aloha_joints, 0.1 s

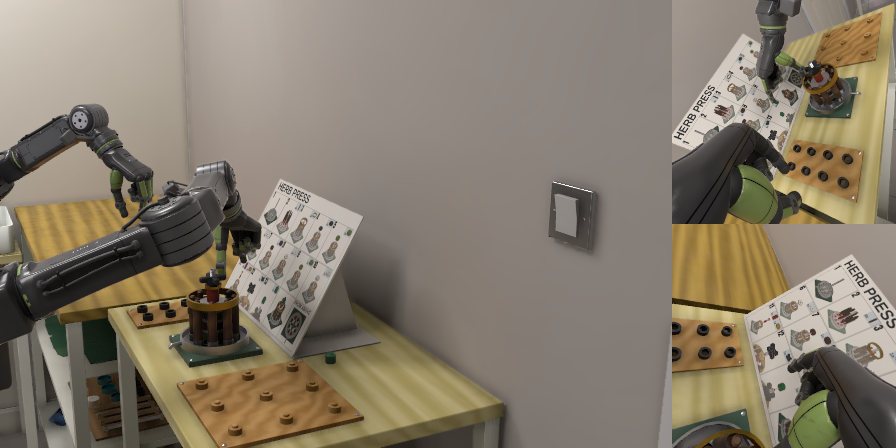R joints 113 22 -99 83 -81 58 -160, 551 8 137, -1 0 -100, 73 68 -1, 66, tips 14 -6 123, 15 106 123, 6 44 74, -10 40 66, -22 39 60. L joints 114 66 -79 104 113 -82 -5, 425 246 214, 0 0 -100, -64 77 0, 12, tips 15 -28 124, 15 -66 126, 7 -43 74, -10 -40 66, -21 -39 60. Torso joints 290. Base. Camera -76 -1425 614, 50 83 -24, 86 -52 0
[1.985, 1.146, -1.372, 1.823, 1.971, -1.426, -0.080, 0.12, 0.015, -0.028, 0.124, 0.015, -0.066, 0.126, 0.007, -0.043, 0.074, -0.010, -0.040, 0.066, -0.021, -0.039, 0.060, 1.965, 0.379, -1.725, 1.441, -1.416, 1.005, -2.790, 0.69, 0.014, -0.006, 0.123, 0.015, 0.106, 0.123, 0.006, 0.044, 0.074, -0.010, 0.040, 0.066, -0.022, 0.039, 0.060, 0.290, 0.000, 0.000, 0.000]

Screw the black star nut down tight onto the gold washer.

[1.985, 1.146, -1.372, 1.824, 1.971, -1.426, -0.080, 0.12, 0.015, -0.028, 0.124, 0.015, -0.065, 0.126, 0.006, -0.043, 0.073, -0.010, -0.040, 0.066, -0.021, -0.039, 0.060, 1.970, 0.379, -1.718, 1.433, -1.407, 1.015, -2.801, 0.67, 0.012, -0.004, 0.125, 0.015, 0.102, 0.125, 0.006, 0.044, 0.074, -0.010, 0.040, 0.066, -0.021, 0.039, 0.059, 0.290, 0.000, 0.000, 0.000]
